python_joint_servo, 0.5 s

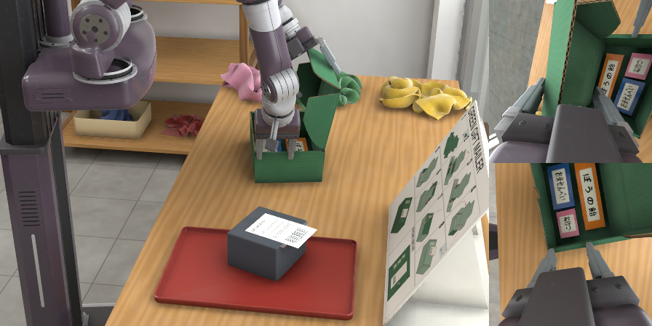R joints 6 37 41 88 59 30 -151, 415 -131 85, 1 44 -90, 100 -3 -1, 59. L joints -18 2 80 58 47 7 -122, 525 15 197, 52 -26 -81, -84 1 -55, 94. Torso joints 790. Base. Camera 262 -1771 896, 5 89 -45, 100 -5 0
right.servo_j([0.111, 0.643, 0.714, 1.540, 1.031, 0.530, -2.627])
right.gripper.move(0.059)
left.servo_j([-0.317, 0.029, 1.390, 1.019, 0.813, 0.121, -2.125])
left.gripper.move(0.094)
torso.move(0.790)
base.move(0.000, 0.000, 0.000)

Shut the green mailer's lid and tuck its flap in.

right.servo_j([0.101, 0.658, 0.723, 1.529, 1.042, 0.511, -2.631])
right.gripper.move(0.060)
left.servo_j([-0.291, 0.222, 0.745, 1.409, 0.405, 0.488, -1.656])
torso.move(0.789)
